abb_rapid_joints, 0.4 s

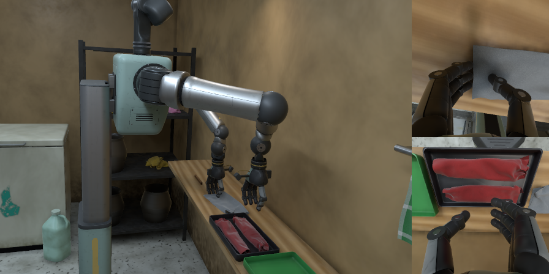R joints 85 38 -108 105 -70 -9 61, 471 -183 145, 0 0 -100, -9 100 0, 39, tips 0 -29 145, 23 28 147, 0 27 147, -23 27 147. L joints 79 37 -124 93 -49 -11 -115, 466 234 18, 1 -1 -100, 18 -98 1, 28, tips 0 23 144, 23 -22 147, 0 -22 146, -23 -23 147. Torso joints 930. Base. Camera -122 -1311 691, 31 92 -23, 95 -30 6
T_ROB_R: MoveAbsJ [85.0,37.8,-108.0,105.5,-70.5,-9.5,61.3], vmax, fine, tool0;
T_ROB_R: g_MoveTo 38.6;
T_ROB_R: Set_thumb [0.0,-29.0,145.0];
T_ROB_R: Set_index [23.0,28.0,146.7];
T_ROB_R: Set_middle [0.0,27.3,146.9];
T_ROB_R: Set_ring [-23.0,27.2,147.0];
T_ROB_L: MoveAbsJ [78.6,36.9,-123.8,92.9,-48.9,-11.1,-115.2], vmax, fine, tool0;
T_ROB_L: g_MoveTo 27.8;
T_ROB_L: Set_thumb [0.0,23.5,144.4];
T_ROB_L: Set_index [23.0,-22.2,146.8];
T_ROB_L: Set_middle [0.0,-22.1,146.5];
T_ROB_L: Set_ring [-23.0,-22.8,146.5];
Set_torso [930.1];
Set_base [0.0,0.0,0.0];

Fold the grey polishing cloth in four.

T_ROB_R: g_MoveTo 39.0;
T_ROB_R: Set_thumb [0.0,-29.3,145.0];
T_ROB_R: Set_index [23.0,27.4,146.7];
T_ROB_R: Set_middle [0.0,27.5,146.9];
T_ROB_R: Set_ring [-23.0,27.4,146.9];
T_ROB_L: MoveAbsJ [78.3,36.2,-123.7,92.5,-49.0,-11.2,-114.7], vmax, fine, tool0;
T_ROB_L: g_MoveTo 12.8;
T_ROB_L: Set_thumb [0.0,13.7,141.9];
T_ROB_L: Set_index [23.0,-15.5,145.1];
T_ROB_L: Set_middle [0.0,-16.7,145.0];
T_ROB_L: Set_ring [-23.0,-17.2,145.1];
Set_base [0.0,0.2,0.0];
